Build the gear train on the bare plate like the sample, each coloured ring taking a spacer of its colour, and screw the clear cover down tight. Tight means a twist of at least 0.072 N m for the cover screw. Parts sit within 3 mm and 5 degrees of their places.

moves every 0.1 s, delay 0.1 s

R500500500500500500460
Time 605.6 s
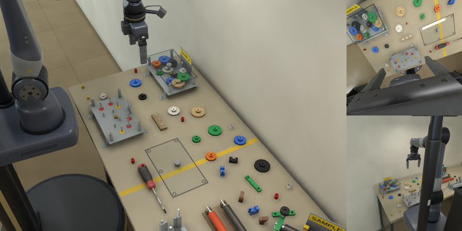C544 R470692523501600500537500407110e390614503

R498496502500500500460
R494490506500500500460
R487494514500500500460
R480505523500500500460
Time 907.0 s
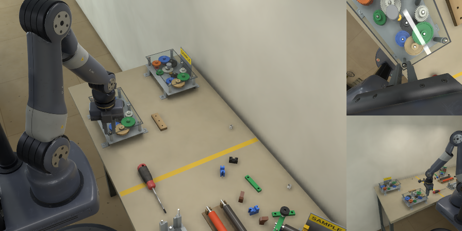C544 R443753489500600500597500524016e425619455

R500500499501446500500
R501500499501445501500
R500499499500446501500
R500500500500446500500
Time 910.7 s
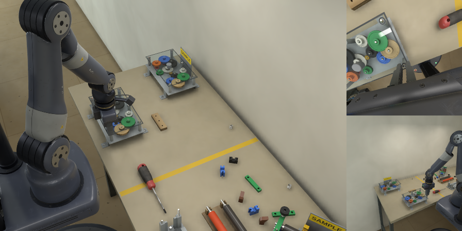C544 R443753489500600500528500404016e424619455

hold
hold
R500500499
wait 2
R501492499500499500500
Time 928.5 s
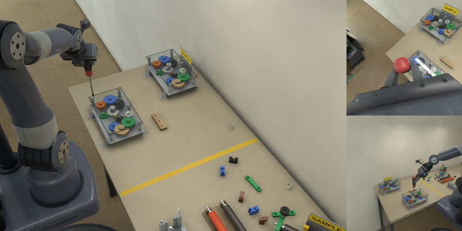C544 R425703527501580559600500498033e408614421

R507495485500477500500
R508496481500473500500
R510496477501468500500
R511496474501464500500
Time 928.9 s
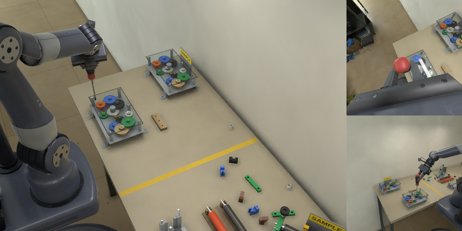C544 R429702519479580556594500535033e406614420

R512498472500462500500
R513500471500461500500
R513501470500461500500
R513503470499461500500
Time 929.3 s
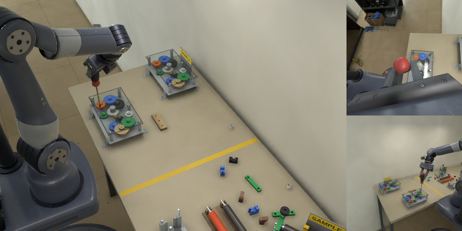C544 R434701507452580536560499580033e411614430

R513505470499461500500
R513509471500461500500
R513512471500461499500
R511514477499461499500
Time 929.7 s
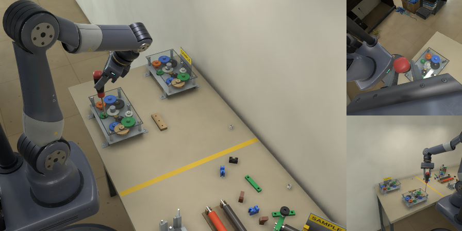C544 R440704495440580504506499600033e421615440

R507516484499461499500
R504514492500473500500
R501509496500489500500
R500505498
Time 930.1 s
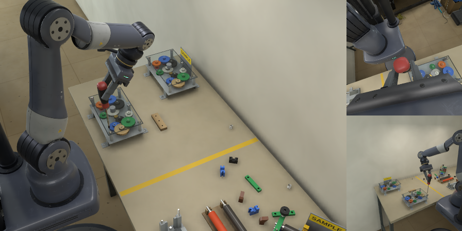C544 R442710489445580476461500592033e427618448

hold
R500500499500500500500
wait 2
R500500499
R500502500
R500504500
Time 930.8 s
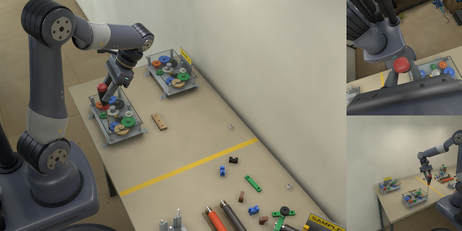C544 R442711489445580476460500592033e428618449

R500505499
R500504499
R500504499
R500505499
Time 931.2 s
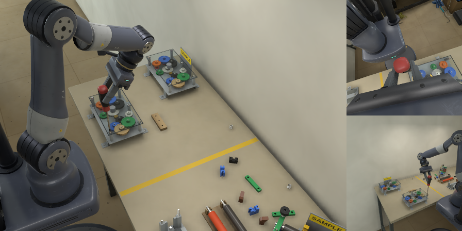C544 R442713489445580476460500592033e429618450

R500505499
R500499499
hold
hold
hold
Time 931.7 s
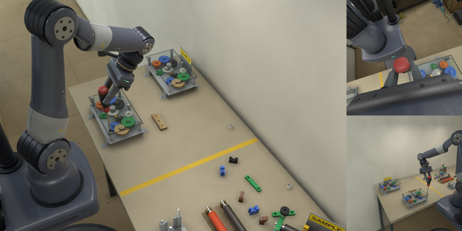C544 R442714489445580476460500592033e429619451

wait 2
R500500499500501500500
R500501500500505500500
R500501500500511500500
R500502500500514500500
R499502500500514500500
